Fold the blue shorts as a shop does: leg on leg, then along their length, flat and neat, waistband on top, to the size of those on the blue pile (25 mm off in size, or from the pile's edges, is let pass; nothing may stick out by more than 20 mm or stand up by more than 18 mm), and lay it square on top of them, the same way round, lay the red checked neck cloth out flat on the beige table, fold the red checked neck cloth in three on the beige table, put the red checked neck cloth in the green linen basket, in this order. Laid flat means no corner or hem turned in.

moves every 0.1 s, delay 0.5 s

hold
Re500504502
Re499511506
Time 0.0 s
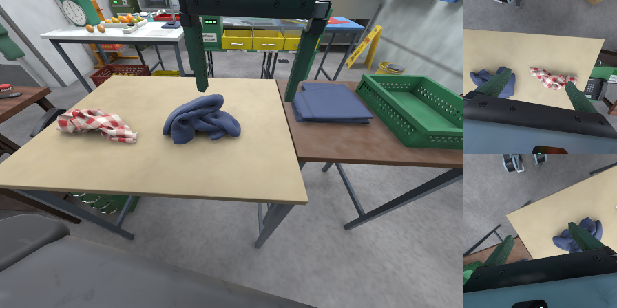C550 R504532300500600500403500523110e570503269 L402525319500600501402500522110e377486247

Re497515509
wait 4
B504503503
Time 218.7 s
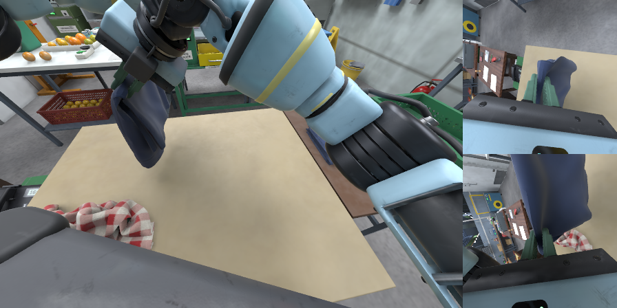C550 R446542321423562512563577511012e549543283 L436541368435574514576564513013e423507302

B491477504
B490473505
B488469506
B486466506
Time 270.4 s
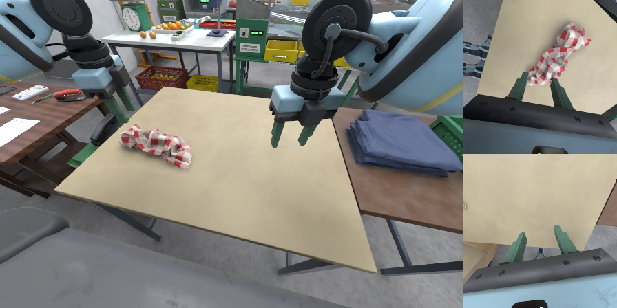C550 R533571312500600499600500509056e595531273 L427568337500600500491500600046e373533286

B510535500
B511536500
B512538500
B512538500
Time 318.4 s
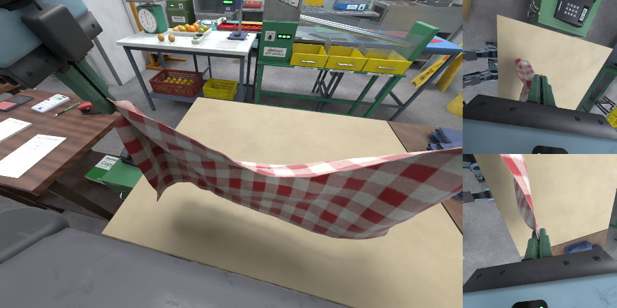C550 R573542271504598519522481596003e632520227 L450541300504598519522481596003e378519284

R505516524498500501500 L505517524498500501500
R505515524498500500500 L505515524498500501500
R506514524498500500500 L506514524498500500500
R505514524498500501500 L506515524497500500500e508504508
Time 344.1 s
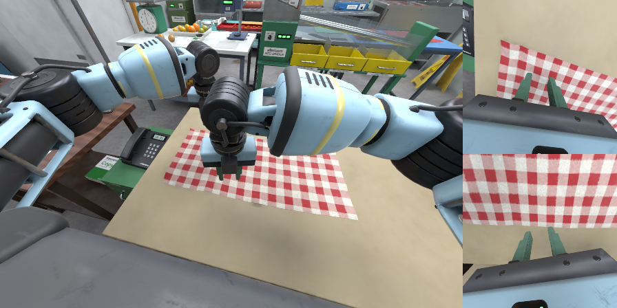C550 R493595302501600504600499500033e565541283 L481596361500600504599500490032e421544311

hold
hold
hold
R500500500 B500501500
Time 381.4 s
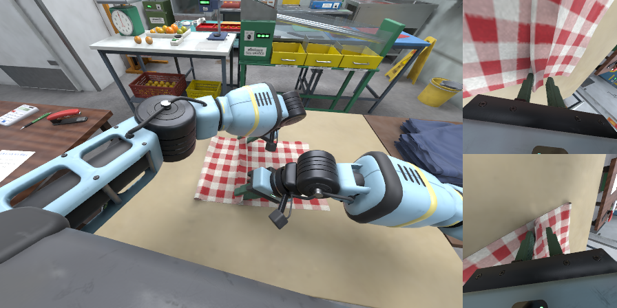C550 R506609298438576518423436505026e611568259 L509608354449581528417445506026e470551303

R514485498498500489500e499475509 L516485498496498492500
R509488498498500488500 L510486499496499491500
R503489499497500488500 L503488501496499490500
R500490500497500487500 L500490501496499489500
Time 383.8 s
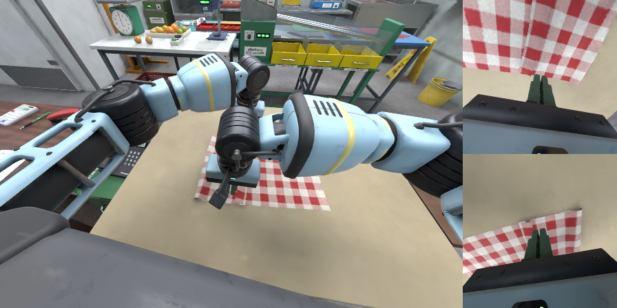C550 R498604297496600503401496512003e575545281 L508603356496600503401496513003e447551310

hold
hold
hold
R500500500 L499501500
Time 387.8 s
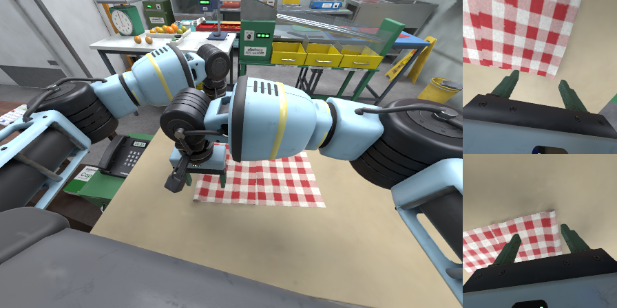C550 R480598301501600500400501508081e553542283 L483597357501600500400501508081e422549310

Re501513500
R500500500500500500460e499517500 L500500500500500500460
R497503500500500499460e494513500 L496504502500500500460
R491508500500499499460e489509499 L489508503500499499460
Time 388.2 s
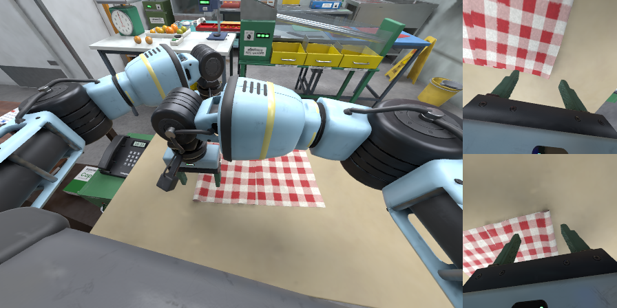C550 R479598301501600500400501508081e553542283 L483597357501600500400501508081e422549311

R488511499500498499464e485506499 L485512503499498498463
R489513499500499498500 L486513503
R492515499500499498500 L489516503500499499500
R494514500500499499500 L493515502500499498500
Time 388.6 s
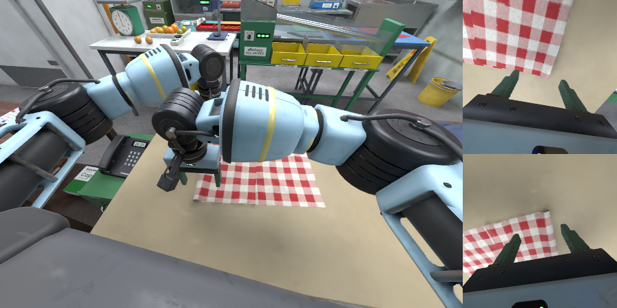C550 R479598301501600500400501508073e552547283 L483597357501600500400501509074e421550311

R496515499499499499500 L496515501
R498516500500499499500 L498516501500499499500
R500517500 L499517500500499499500e499504500
R500518500500500500500 L500518500
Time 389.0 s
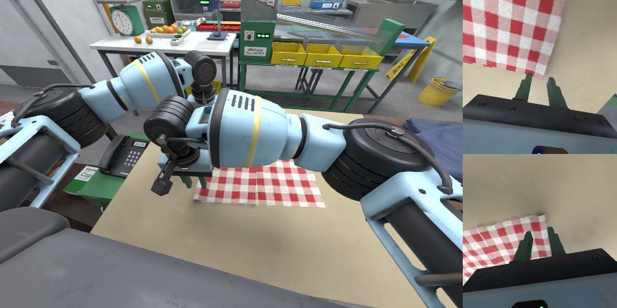C550 R475603301503600500400503507030e547550282 L477602358503600499400503507030e417553309

R500513500 L500513500
R500506500 L500507500
hold
hold
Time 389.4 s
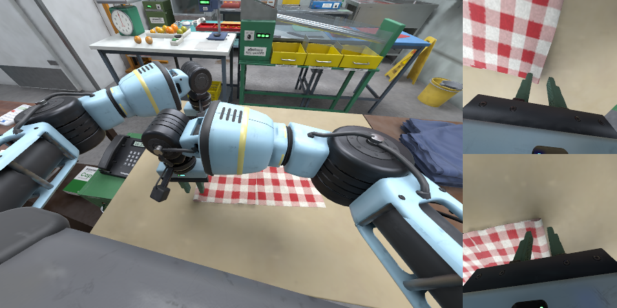C550 R473610301505600500400505505030e545553282 L475609359505600499400505505030e415556309

hold
R500501500 L500501500
R500502500 L500502500
R500503500 L500503500
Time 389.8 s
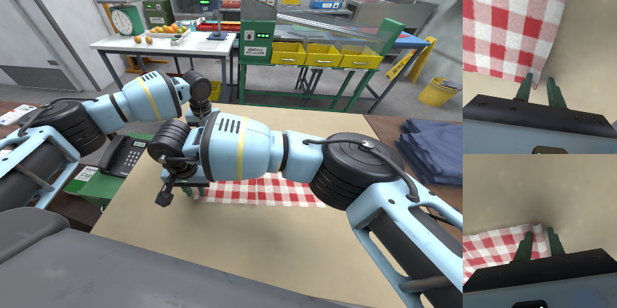C550 R473614301505600499400505505030e545555282 L475613359505600499400505505030e415557308

L500504500
hold
R500503500
hold
hold
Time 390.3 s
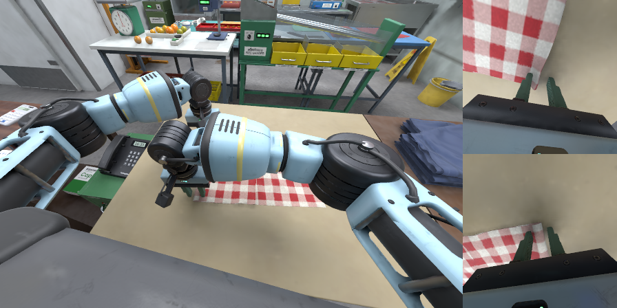C550 R473615301505600499400505505030e545555282 L475613359505600499400505505030e415557309

hold
R500502501500500500492 L500503500499500501492
hold
R500503500500500500492 L500504500500500501492
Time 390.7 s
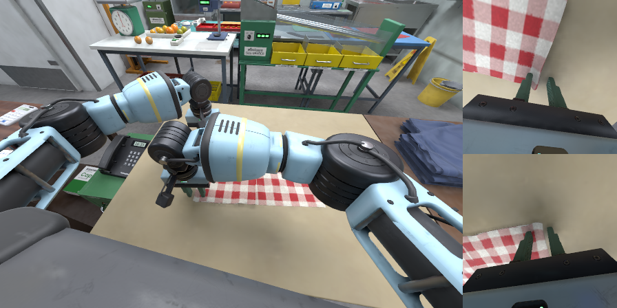C550 R473615301505600499400505505030e545555282 L476614359506600500400506505030e415557309

L499504500500500500492
R499503500500500500493 L498503500500500500492
L498503500499500501494
R500503500499500500495 L499504500499500501495
hold
R500503499500500500497 L500503500500500500497
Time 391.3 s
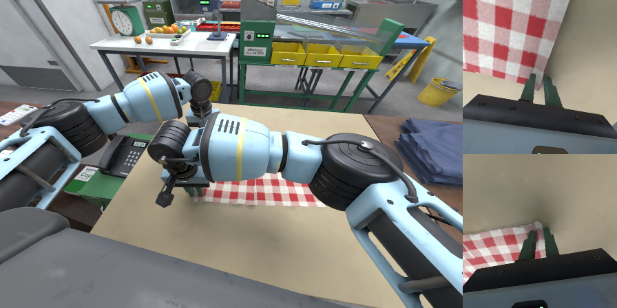C550 R473615301505600500400505505017e545555282 L476613359505600500400505505014e415557309

hold
hold
L500504500
R501503499499499500497
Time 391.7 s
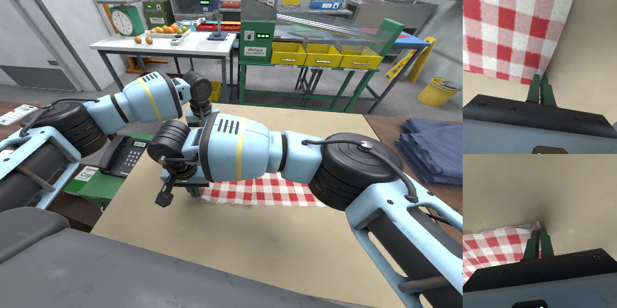C550 R473614301505600499400505505005e544555282 L476613359505600499400505505004e415557309

hold
hold
L500503500
hold
hold
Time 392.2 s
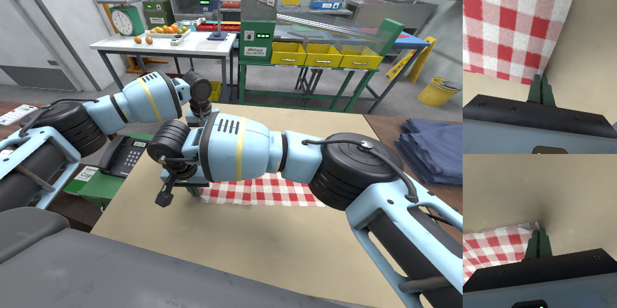C550 R473614301505600500400505505002e545555282 L476613359505600499400505505002e415557309

R500503499500500500500
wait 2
R502492499500500501500 L501492500500500501500
R503481499500500502500 L502481500500500502500
R504474500500500504500 L505474501501500504500
R506475499501500505500 L506475500501500505500
R509476499502500506500 L508476500502500505500
R510477499503500507500 L510477500502500505500
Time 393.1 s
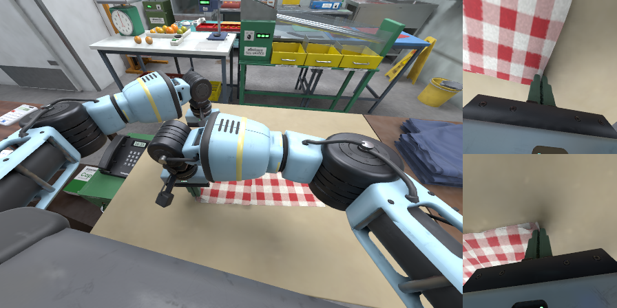C550 R473614301505600500400505505002e545555282 L475613359505600499400505505002e415557309

R511478499503500507500 L511477500502500506500
R512479499502500507500 L512478500502500506500
R513479499502500507500 L513480500502500506500
R514480499502501507500 L514481500502500505500e521484502
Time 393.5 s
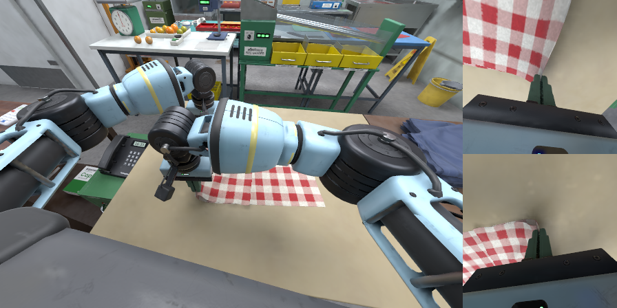C550 R476604301499600501400499505002e552550283 L477603359500600500400500505002e419551310

R516481499502501507500 L515481500503500505500
R517482499502500507500 L516481499503500506500
R517483499502500507500 L517482499502500506500
R517484499502500506500 L517484500502500505500
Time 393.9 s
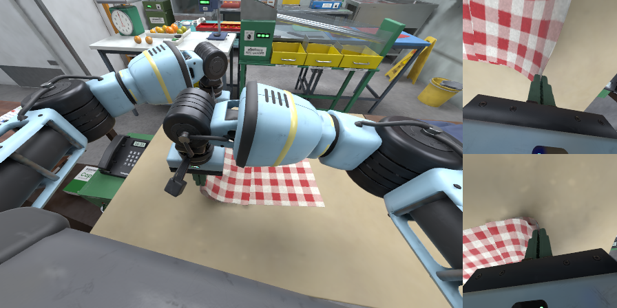C550 R480594301488599505401488505002e563548283 L482593358492600503400491505002e427546311

R511490499 L511490500502500503500
R503497499500500501500
R499500500
hold
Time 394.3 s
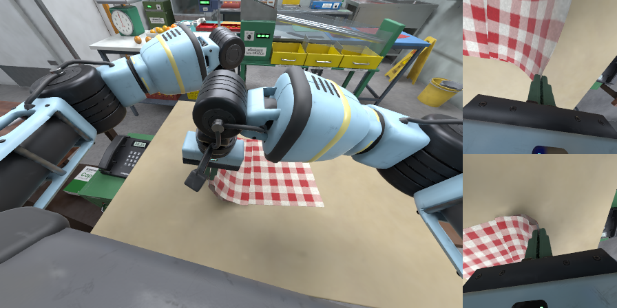C550 R487586300478597509403477505002e575547281 L489586358483598506402483505002e437540311

hold
hold
hold
B500498500
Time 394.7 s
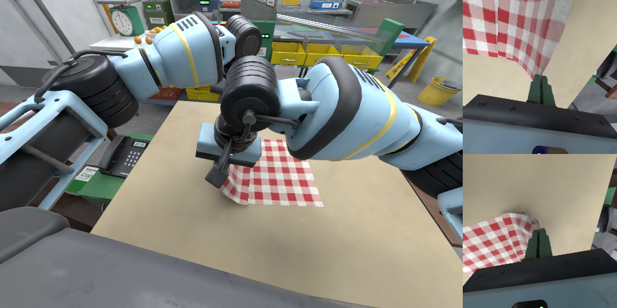C550 R491583300474596511404473505002e579547280 L493582358480598508402480504002e441538311

B501494500
L501500500 B502488500
B503482500
B504477501
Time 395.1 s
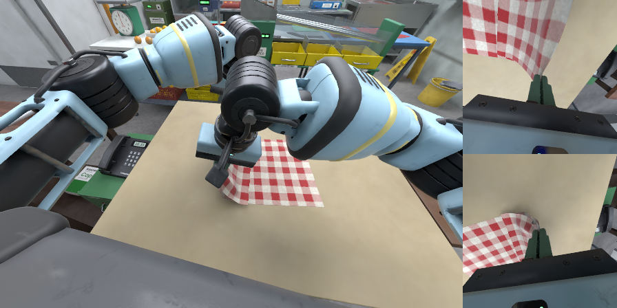C550 R491583300474596511404473505002e579547280 L493582358480598508402480504002e441538311

B505473501
B506469501
B506466500
B507464500
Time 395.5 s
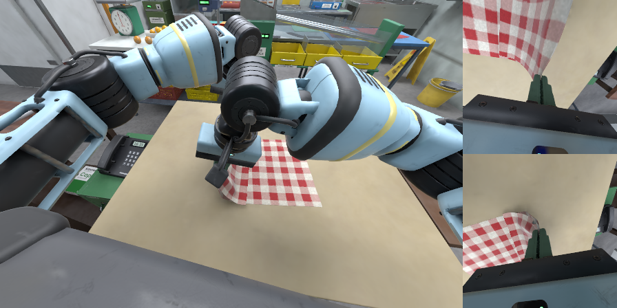C550 R491583300474596511404474505002e581547280 L493582358480598508402480504002e443538311

B507463501
B507463501
B506464501
B506466501
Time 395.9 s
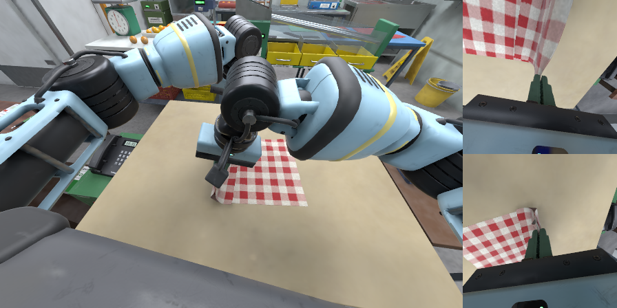C550 R491583300474596511404474505002e581547280 L493582358480598508402480504002e443538311

B506469501
B505472500
B504475500
B503480500
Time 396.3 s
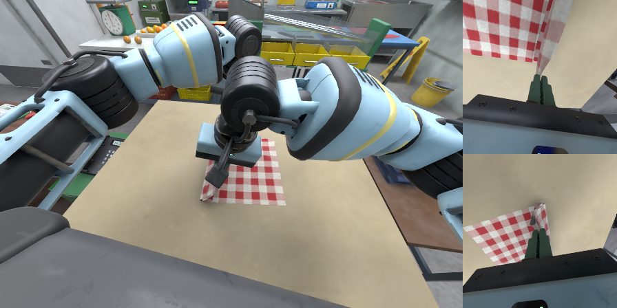C550 R491583300474596511404473505002e581547280 L493582358480598508402480504002e443538311

B503485500
B502491500
hold
hold
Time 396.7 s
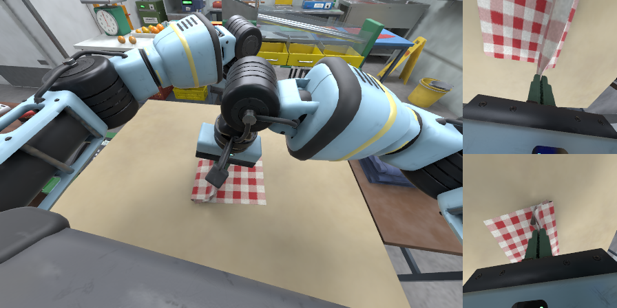C550 R491583300474596511404473505002e580547280 L493582358480598508402480504002e442538311

hold
hold
hold
hold
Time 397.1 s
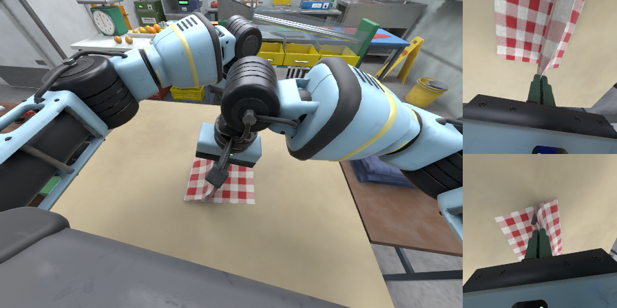C550 R491583300474596511404473505002e579547280 L493582358480598508402480504002e441538311

hold
hold
hold
hold
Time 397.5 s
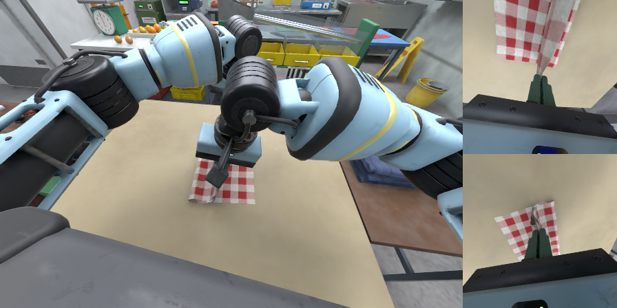C550 R491583300474596511404473505002e579547280 L493582358480598508402480504002e441538311

R506504499500500502500 L506504500501500502500
R511508499501500505500 L511508499502501504500
R514511499501500506500 L514510499503501505500
R513510499501500506500 L513510500503501504500
R512511499501501505500 L512511500503501504500
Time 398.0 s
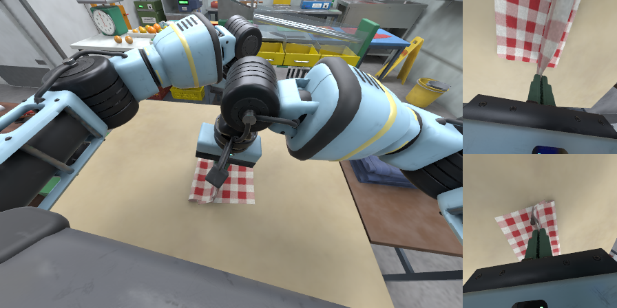C550 R491583300474596511404473505002e579547280 L493582358480598508402480504002e441538311

R511511499501501505500 L512511499503501504500
R511511499501500506500 L511511499503501505500
R511512499501500506500 L511512500503501505500
R511512499501500506500 L511512500503501504500
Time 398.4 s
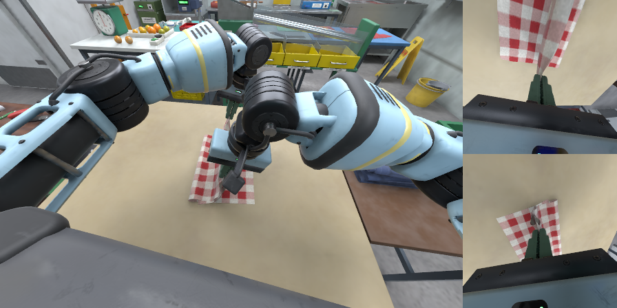C550 R496587300467594512406466504002e587552277 L498586358474596511404474505002e447540310

R510512499501500505500 L510512500503501504500
R509512499501500505500 L509512499503501504500
R508513499501500505500 L509512499503501505500
R508513499501500505500 L509513500503501505500
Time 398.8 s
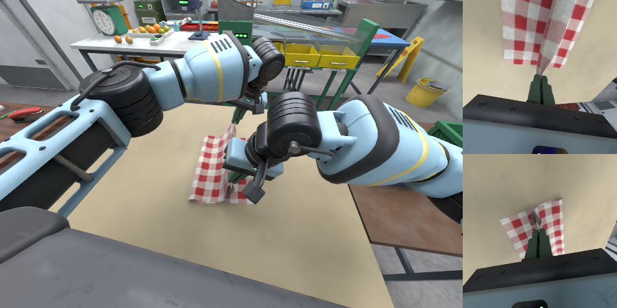C550 R501592299460590514409459505002e596558272 L503591357468594515406467505002e455542309

R508513499501500505500 L508514500504502504500
R508514499500500505500 L507514500504502504500
R508514500500500505500 L507514500504502504500
R507515500501500505500 L508514500504502504500
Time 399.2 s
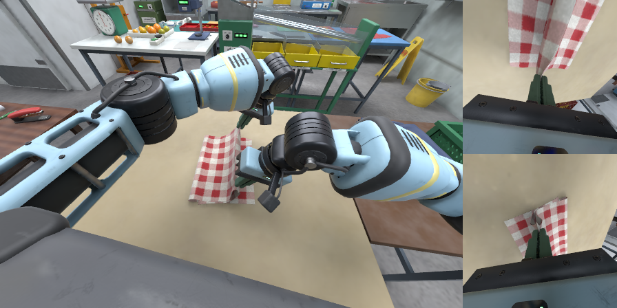C550 R505597299453587516412452504002e603564267 L507596357463591519408461504002e462545307

R507515499501500505500 L507515500504502504500
R506515499500500504500 L506516500504502504500
R505514500500500504500 L506514500504502504500
R504509500 L503509500
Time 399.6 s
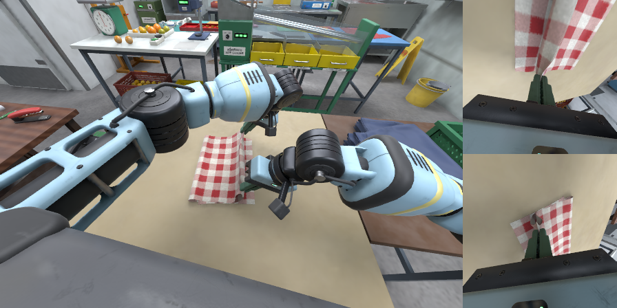C550 R509603299447583516416446503002e608570261 L510602357457587525411455504002e468548304

R502503500 L501503500
hold
hold
hold
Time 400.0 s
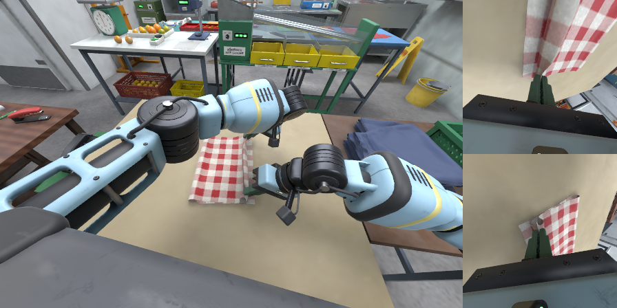C550 R511610299442579517420440503002e612575255 L513609357453583531414450504002e473552301

hold
hold
L501500501
hold
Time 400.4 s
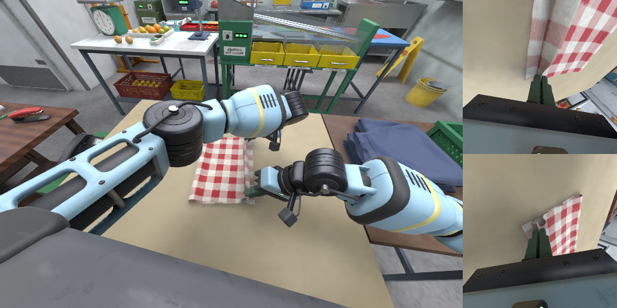C550 R512611299441579517420440503002e612575255 L513610357453582531414449504002e473553301

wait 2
R501501499501500502500 L501501500
R502501499501500504500 L503501501501500500500
R503501498501500505500 L504501501
R503502498500500505500 L503501501501501500500
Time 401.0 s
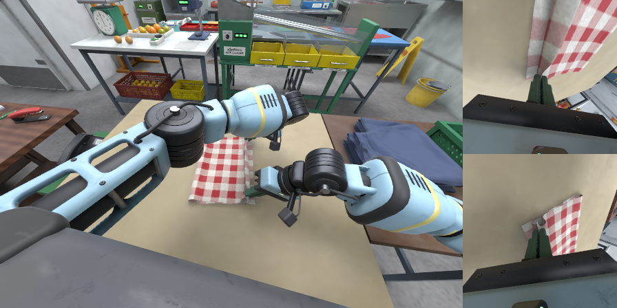C550 R512611299441579517420440503002e612575255 L514610357453582531414449504002e474553301

R503502498500500504500 L502502501
R503502499500500504500 L503502502
L502501502501500501500
hold
hold
